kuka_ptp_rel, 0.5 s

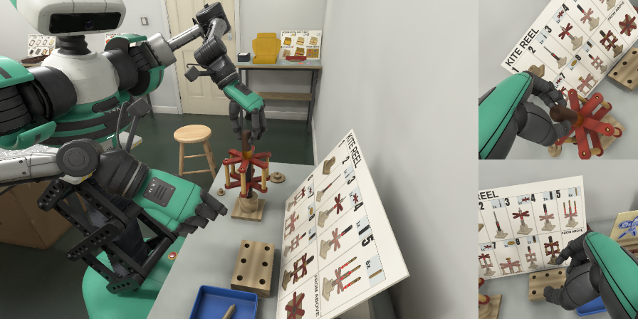R joints 102 80 -95 124 -112 39 -96, 526 -192 228, 16 63 -76, 97 -26 -1, 24, tips 15 20 124, 15 74 126, 6 43 74, -10 40 66, -22 39 60. L joints 130 38 -111 115 77 -66 73, 507 55 250, -1 1 -100, -99 13 1, 20, tips 16 -29 124, 24 -64 126, 6 -63 125, -10 -41 57, -22 -41 52. Torso joints 220. Base. Camera 722 -513 549, -33 79 -52, 93 37 -3

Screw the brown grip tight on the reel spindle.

R: PTP_REL {A1 0.09, A2 0.04, A3 0.06, A4 0.04, A5 0.10, A6 0.08, A7 -0.04}
R: GRIP(24.4)
L: PTP_REL {A1 -13.72, A2 6.22, A3 12.21, A4 -11.73, A5 29.48, A6 8.73, A7 -75.25}
L: GRIP(4.8)
L: SET_ring({ring_x -0.8, ring_y -1.6, ring_z -1.8})
L: SET_little({little_x -0.3, little_y -0.8, little_z -0.9})
